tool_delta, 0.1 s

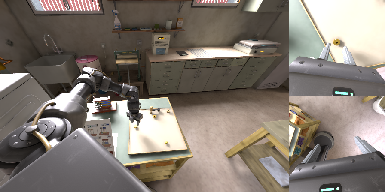R 612 343 -26, 0 100 0, 82 0 -57, 110. L -71 676 447, 0 100 0, 87 0 -49, 40. Base. Head 35 41. Camera 1545, 0 66 75, 100 0 0

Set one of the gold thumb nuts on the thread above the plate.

R500500500 L500500516 B500500500
